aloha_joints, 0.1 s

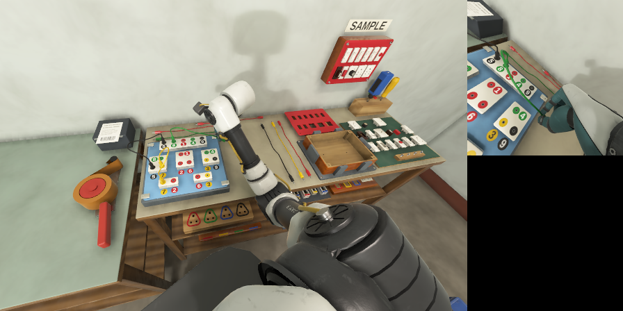R joints 28 22 117 18 -109 25, 492 -322 113, -9 10 -99, 95 -28 -12, 0, tips 15 38 125, 16 55 126, 6 44 65, -10 42 59, -22 40 53. Torso joints 284. Base. Head -38 46. Camera 95 -54 578, 48 -42 -77, -61 -79 5
[0.492, 0.384, 2.048, 0.312, -1.910, 0.441, 0.00, 0.015, 0.038, 0.125, 0.016, 0.055, 0.126, 0.006, 0.044, 0.065, -0.010, 0.042, 0.059, -0.022, 0.040, 0.053, 0.284, 0.000, 0.000, 0.000, -0.662, 0.806]

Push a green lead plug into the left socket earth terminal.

[0.559, 0.514, 2.026, 0.668, -1.911, 0.455, 0.00, 0.016, 0.046, 0.123, 0.017, 0.046, 0.123, 0.006, 0.044, 0.066, -0.011, 0.042, 0.059, -0.021, 0.040, 0.054, 0.284, 0.000, 0.000, 0.000, -0.662, 0.806]
